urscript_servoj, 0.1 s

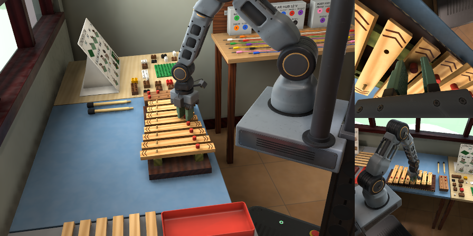R joints -8 40 119 -1 21 105, 440 54 86, 0 -1 -100, -100 10 0, 26. Torso joints 573. Base. Camera -173 1102 805, 45 -73 -52, -86 -50 -5
servoj([-0.1442, 0.6930, 2.0751, -0.0226, 0.3721, 1.8351])
rq_move(184)
set_torso([0.573])
set_base([0.000, 0.000, 0.0000])

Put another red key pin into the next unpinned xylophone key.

servoj([-0.1444, 0.6634, 2.0838, -0.0214, 0.3928, 1.8339])
set_base([0.000, 0.000, -0.0001])
